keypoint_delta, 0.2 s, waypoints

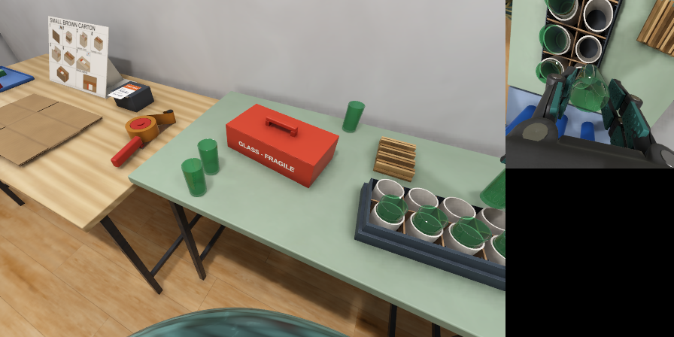R 493 302 304, 0 100 1, 39 -1 92, 48. Base. Camera 497, 0 70 71, 100 0 0

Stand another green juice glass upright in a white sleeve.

R516496479502500502498500494 B500500500
